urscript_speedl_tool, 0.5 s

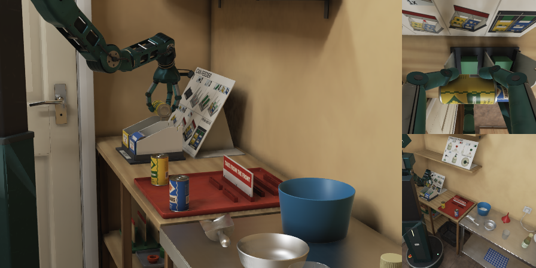R -123 431 2365, -3 100 -1, -18 -1 -98, 54, tips 0 -28 150, 24 14 151, -43 25 152. Base. Camera 587, 0 22 98, 100 -1 0

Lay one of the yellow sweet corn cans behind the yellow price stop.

speedl(in_tool([0.007, -0.002, 0.052, 0.01, -0.02, -0.02]), a=5)
rq_move(188)
set_thumb([0.000, 0.000, 0.000])
set_index([-0.002, 0.002, -0.002])
set_middle([0.000, 0.002, 0.000])
set_base([0.000, 0.000, 0.000])
